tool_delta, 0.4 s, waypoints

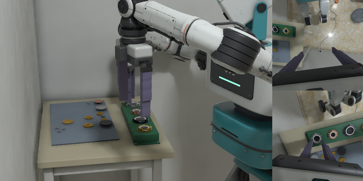R -29 549 1621, 0 100 0, -23 0 -97, 40. L -9 401 1130, 0 100 0, 42 0 -91, 128. Base. Camera 1414, 0 31 95, 100 1 0

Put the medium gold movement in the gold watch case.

R426534505500500545495 L500500500 B500500500
